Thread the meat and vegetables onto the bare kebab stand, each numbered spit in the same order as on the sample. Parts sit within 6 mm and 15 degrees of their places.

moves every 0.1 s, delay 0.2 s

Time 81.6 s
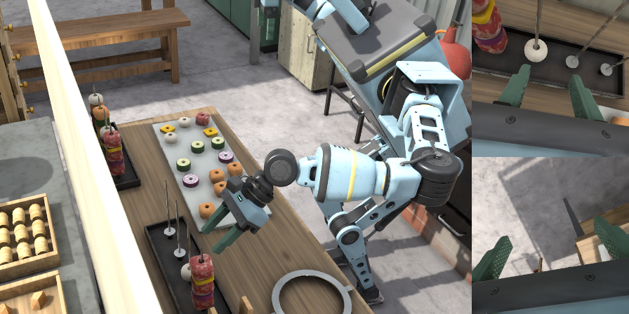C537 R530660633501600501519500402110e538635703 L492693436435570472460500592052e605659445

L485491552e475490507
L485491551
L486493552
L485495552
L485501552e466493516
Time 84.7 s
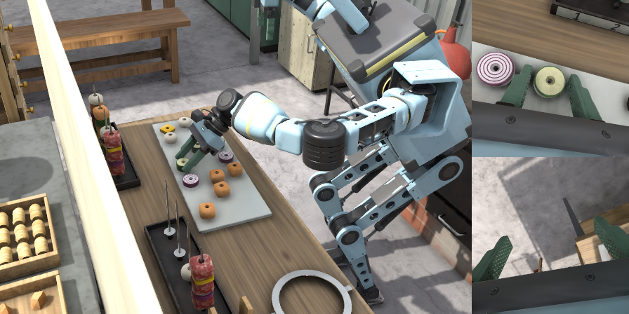C537 R530660633501600501519501402110e538634703 L470710517436571471459500591045e556661476

hold
L500500500500500500497
hold
L500500500500500500497
hold
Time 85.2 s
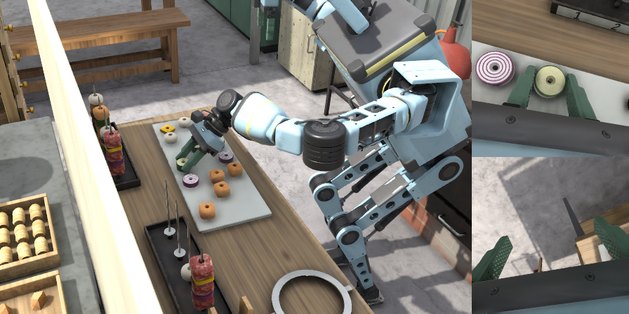C537 R530660633501600501519500402110e538634703 L470710517436571471459500591040e556661476

hold
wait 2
L500492500
L500482499
L503467495
L506458488
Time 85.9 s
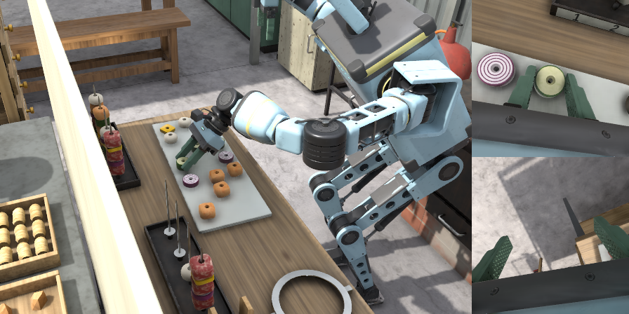C537 R530660633501600501519500402110e538634703 L469706517436571472459500591038e556660475

L512461473e520481479
L518472459e530484471
L522479452
L522480451
L522485451499500500500
